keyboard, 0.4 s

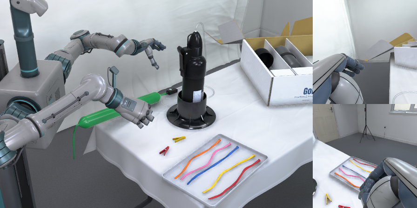R -28 803 1237, 30 79 54, 88 0 -48, 0, tips 23 46 81, 17 54 120, 6 36 88, -9 32 79, -20 32 73. L 20 840 1768, 63 77 14, -25 37 -90, 93, tips 15 10 122, 21 -104 119, 4 -105 123, -12 -106 119, -28 -101 99. Camera 1007, 0 52 85, 100 -1 0

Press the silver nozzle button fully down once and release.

R> d33 f18 s19 k10 q4 l3 index 0 1 1
